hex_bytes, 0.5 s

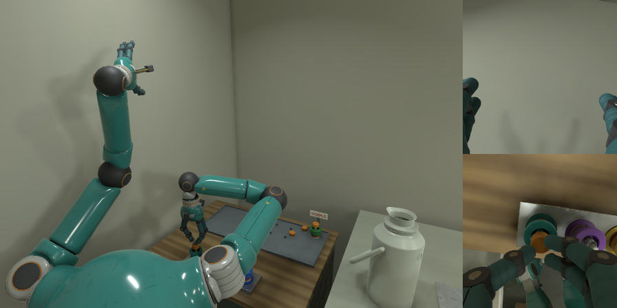R -169 645 907, 0 100 0, 94 0 -35, 8, tips 0 -13 145, 12 13 147, -12 12 147. L -305 26 935, -5 -8 100, 12 99 9, 126, tips 0 75 145, 12 -74 147, -12 -74 147. Base. Camera 756, -2 33 94, 100 5 0

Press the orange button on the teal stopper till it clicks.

80380283F800800800FFF8008647FA8007AD7FC8007AF801800800800800800800000800800800800800800800800800800800800
